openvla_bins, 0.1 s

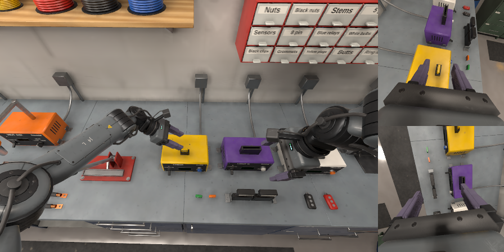R 239 98 489, -20 45 87, -3 -89 45, 94. L -40 60 705, 74 42 53, -1 80 -60, 54. Base. Camera 808, 0 -61 -79

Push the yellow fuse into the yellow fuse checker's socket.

128 128 128 128 128 128 255 124 124 123 128 128 128 162 128 128 128
